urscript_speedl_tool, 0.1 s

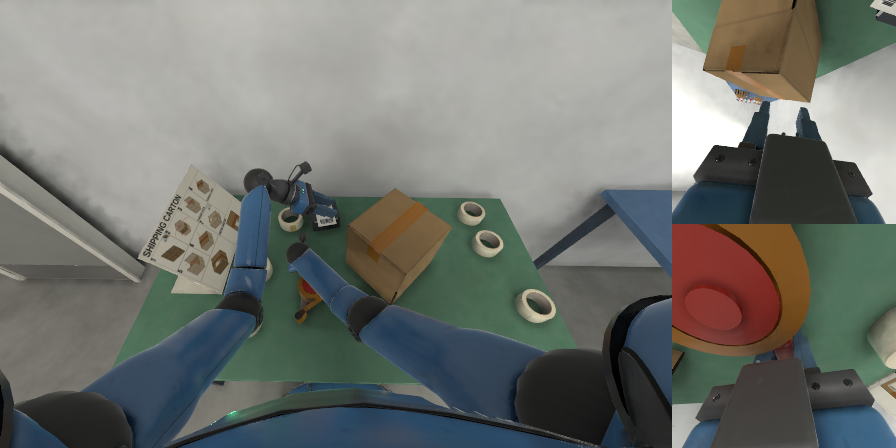R -123 879 453, -4 96 28, -99 1 -16, 26. L -18 576 503, 81 57 13, -20 7 98, 40. Base. Camera 899, 0 79 61, 100 0 0

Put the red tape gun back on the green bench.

speedl(in_tool([0.000, 0.000, 0.000, 0.00, 0.00, 0.00]), a=5) # right
rq_move(91) # right
speedl(in_tool([0.000, 0.000, 0.000, 0.00, 0.00, 0.00]), a=5) # left
rq_move(147) # left
set_base([0.000, 0.000, 0.00])
